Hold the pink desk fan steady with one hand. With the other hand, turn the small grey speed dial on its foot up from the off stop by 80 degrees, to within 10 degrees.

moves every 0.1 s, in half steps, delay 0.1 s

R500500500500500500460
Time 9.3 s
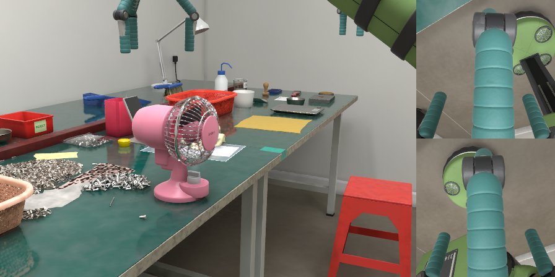C514 R579505486500600500546500589102e646468482 L478510419500600500546500589102e523478372

R499510504497500505460 L507504514505502503500
R500526514493502514460 L516508537512506508500e497484476
R494550527490504527460 L531516573520512513500e496482466
R485570538486508539460 L544522603528518519500e491488466
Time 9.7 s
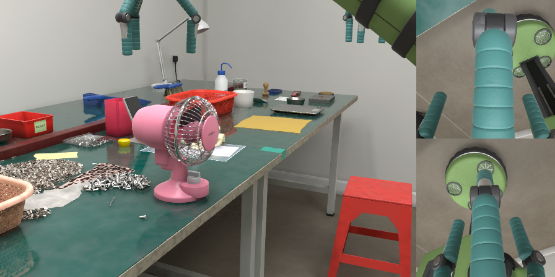C514 R579508488495600497547505588048e649472485 L479511422497600504548498588102e523477369

R468586541485512545460 L552526628535522523500
R449594541484514549462 L555530639541526525500
R431596536484516549500 L554534641543526526500
R416596533486520551500 L551538641544526524500
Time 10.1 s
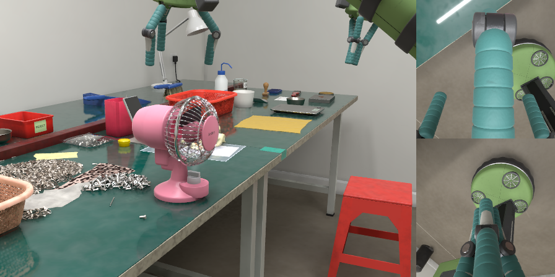C514 R573521494471595491549523584002e656489494 L487516442487596523559489580102e523475366

R405594528484522549500 L546544641543526526500
R397592526485526548500 L542550643543526526500e502514526
R392590522484528547500 L535558640543526526500e500520533
R391588517482528546500 L527568637543526526500e497530541
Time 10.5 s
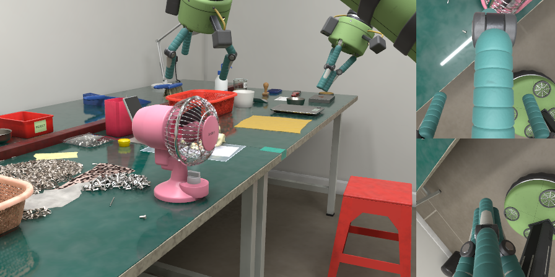C514 R559535498447584489551542575002e656508501 L493522463479587545571482568102e523477369

R400580513481526543500e472640525 L515570620536522521500e495540544
R414570508483524537500e472632517 L504568596528516516500e495544544
R438552507487518527500e478602507 L498552565518510509500e496536536
R463530505492512516500 L496532538
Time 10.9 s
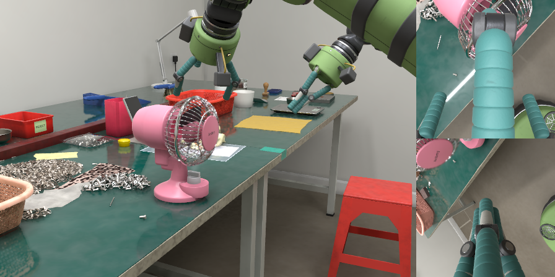C514 R545547500430571489550559564002e652526505 L495532479477576560579478558102e522483376

R483514501
hold
hold
hold
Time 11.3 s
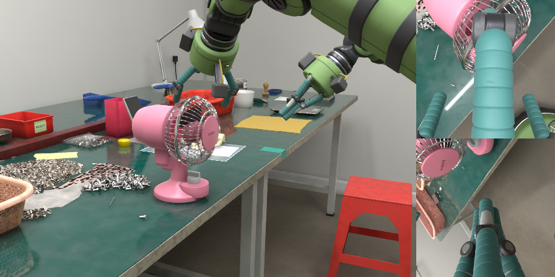C514 R543549500428568490549561562002e651529505 L495534481476575562579478557102e522484377

hold
hold
R484516502495506508500 L492522519
R467534502489510517500 L485544538500498500500
R450558503482516527500 L479564553
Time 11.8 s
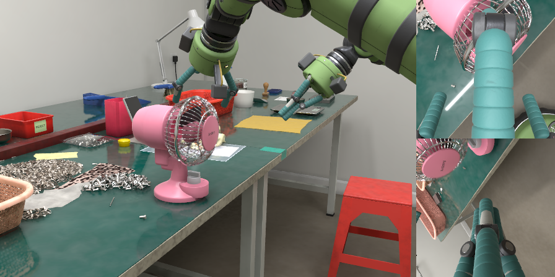C514 R541550500426566490549564560002e651531505 L494536483476575562579478557102e522486379

R442572505476520532500 L478570559
R442578505474524536500 L480560549
R448576502475526538500 L486546536
R456572502475528538500 L491528521
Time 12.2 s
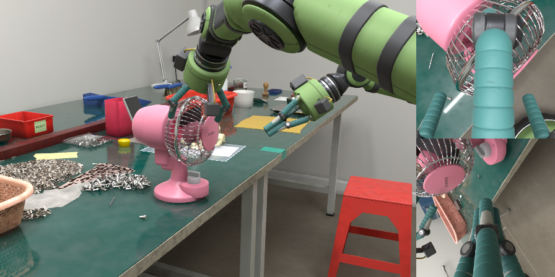C514 R533561501415552491543578546002e650546502 L491546491476575562579478557102e523497388

R463570502475530538500 L495514511500500500482
R469568504475532538500
R473564504477532538500
R474560502479534536500 L503506499
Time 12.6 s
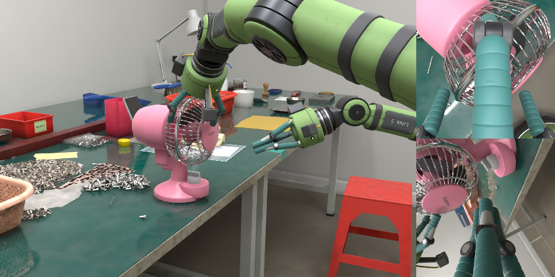C514 R527571501406533500532590529002e650565492 L490546492475574562579478557088e524499389

R471554505480536535500
R458546501479538532500 L506514502498500499494
R444534494479540529500
R431524493478540526500
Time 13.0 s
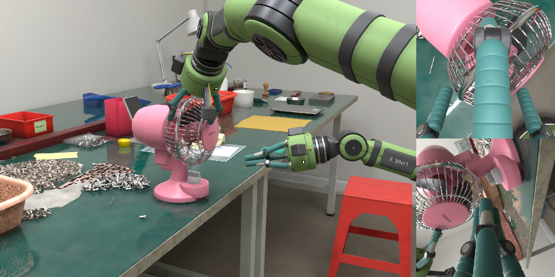C514 R522578501403517516519597514002e643584474 L490546492475574562579478557087e524498389

R422518492477540523500e365594334
R416516497482530517500e364562368
R411516501e377532414
R419514507e404508463
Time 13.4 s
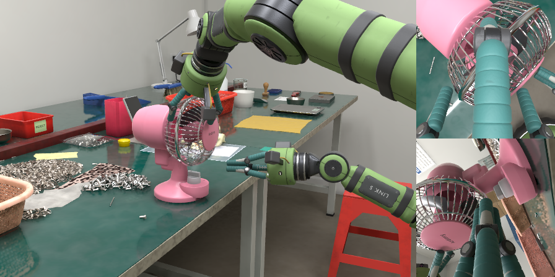C514 R510581500405509531510599502002e624596454 L490546492475574563579478557087e524498389

R434510509497502501500e431498493
R458506509
hold
hold
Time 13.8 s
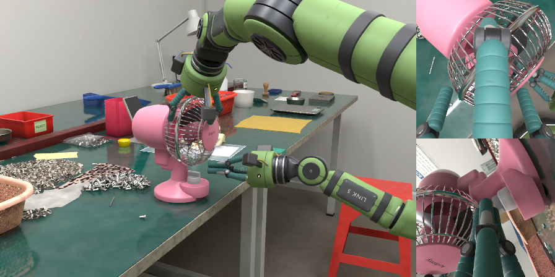C514 R502582501406509532510599501002e616596453 L490546492475574563579478557087e524498389

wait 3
R499500502
R493502503
R481502507
R474504502
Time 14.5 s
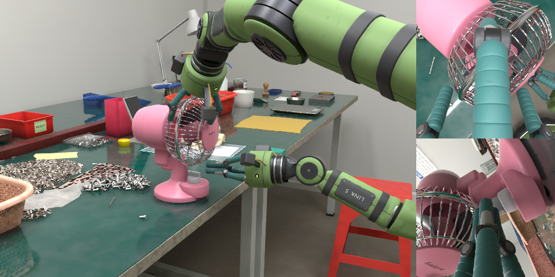C514 R501582502406509532510599501002e615596453 L490546492475574563579478557087e523498389

R476502496
R482502488
R485502483e482502476
R486502481e481502471
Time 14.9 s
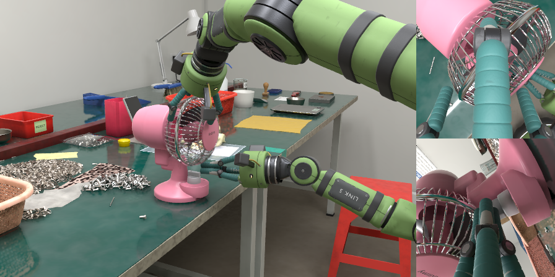C514 R498582501406509532510599501002e612596452 L490546492475574563579478557087e523498389

R482502481e478502469
R480502487e476500475
R479502491
R478502493
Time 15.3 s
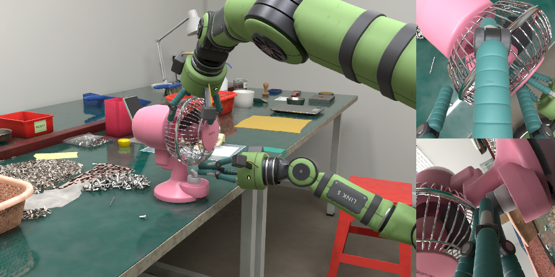C514 R497582499406509533510600500002e609596447 L490546492475574562579478558087e523498389

R478502493
hold
hold
hold
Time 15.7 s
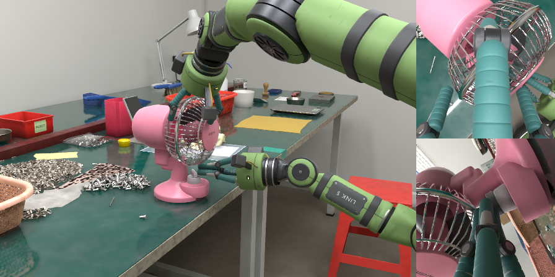C514 R497582499406509533509600500001e608596447 L490546491474574562579478558086e523498389

hold
hold
hold
hold
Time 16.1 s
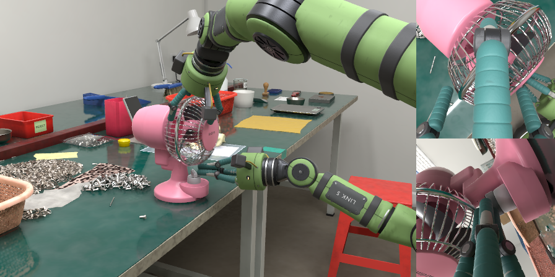C514 R497582499406509533509600500001e608596447 L490546491474574562579478558086e523498389

hold
hold
hold
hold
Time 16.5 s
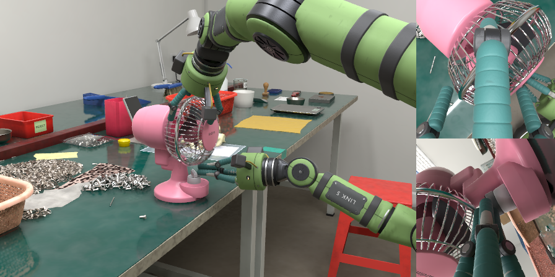C514 R497582499406509533509600500001e608596447 L490546491474574562579478558086e523498389

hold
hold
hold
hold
